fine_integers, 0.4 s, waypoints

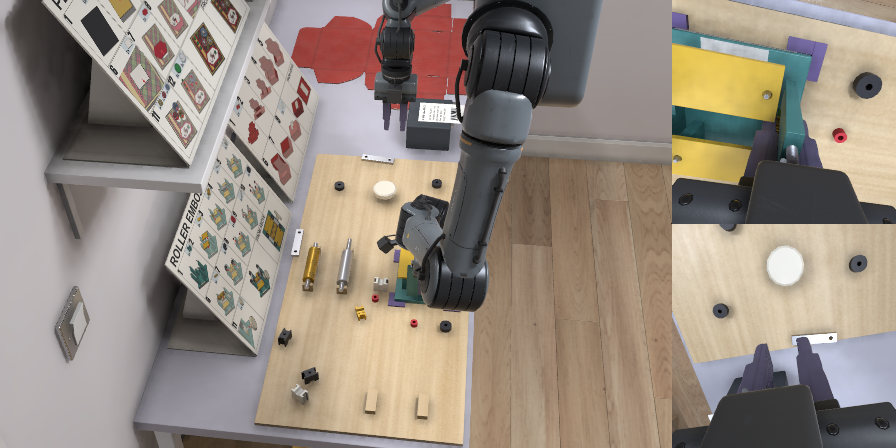R 245 -347 167, 0 14 -99, 100 0 0, 26. L 142 50 57, 1 0 -100, 0 100 0, 16. Base. Camera 108 1310 1498, 12 -70 -71, -99 -14 -3
24510,-34742,16683,-21452,-21506,-1521,2639,14242,5022,5679,-36,31361,-4,1619,0,0,0

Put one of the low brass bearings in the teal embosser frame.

24458,-34738,16677,-21536,-21426,-1539,2679,14242,5021,5680,-24,31428,20,3119,-27,44,0
